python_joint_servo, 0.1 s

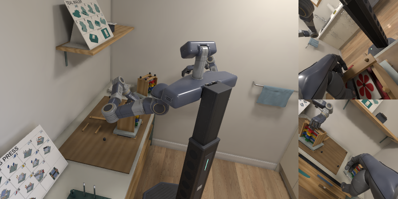R joints 84 66 -41 95 103 -99 -36, 401 -380 355, 18 19 -97, 68 68 26, 36, tips 15 21 124, 24 72 125, 7 72 125, -10 40 66, -21 39 60. L joints 40 70 -74 81 108 -100 -98, 432 125 193, 8 -14 -99, 75 66 -3, 19, tips 17 -23 107, 17 -71 108, 6 -43 74, -10 -41 65, -21 -39 59. Torso joints 618. Base. Camera -642 948 1024, 65 -59 -48, -63 -77 9
right.servo_j([1.460, 1.149, -0.708, 1.661, 1.789, -1.733, -0.629])
right.gripper.move(0.036)
right.move_thumb(0.015, 0.021, 0.124)
right.move_index(0.024, 0.072, 0.125)
right.move_middle(0.007, 0.072, 0.125)
right.move_ring(-0.010, 0.040, 0.066)
right.move_little(-0.021, 0.039, 0.060)
left.servo_j([0.698, 1.221, -1.297, 1.416, 1.878, -1.739, -1.707])
left.gripper.move(0.019)
left.move_thumb(0.017, -0.023, 0.107)
left.move_index(0.017, -0.071, 0.108)
left.move_middle(0.006, -0.043, 0.074)
left.move_ring(-0.010, -0.041, 0.065)
left.move_little(-0.021, -0.039, 0.059)
torso.move(0.618)
base.move(0.000, 0.000, 0.000)

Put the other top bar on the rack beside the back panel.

right.move_thumb(0.015, 0.020, 0.124)
right.move_middle(0.006, 0.072, 0.125)
right.move_ring(-0.010, 0.041, 0.066)
left.servo_j([0.697, 1.231, -1.286, 1.419, 1.887, -1.746, -1.693])
left.gripper.move(0.020)
left.move_thumb(0.016, -0.023, 0.107)
left.move_ring(-0.010, -0.041, 0.066)
